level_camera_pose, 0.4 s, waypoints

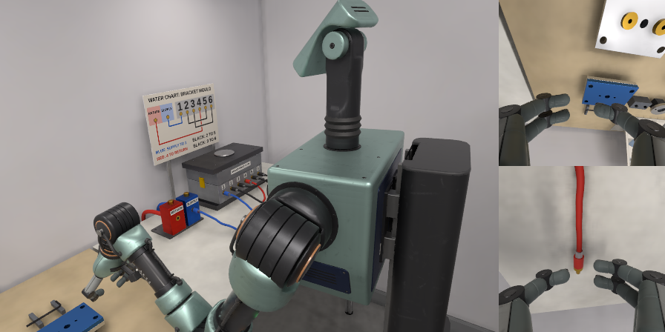R 285 644 1482, 8 94 34, -86 -11 50, 30, tips 0 -24 129, 12 23 130, -12 23 131. L -387 546 683, -36 90 23, -52 1 -85, 30, tips 0 24 129, 12 -23 130, -12 -23 130. Base. Camera 689, -2 34 94, 100 6 0
R571661620508594534414489550030t500500500i500500500m500500500 L403636421464590523448501415030t500500500i500500500m500500500 B500500500

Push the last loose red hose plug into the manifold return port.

R573671622509593534413490549025t500504499i500498499m500498500 L403636421464590523448501415031t500501500i500499500
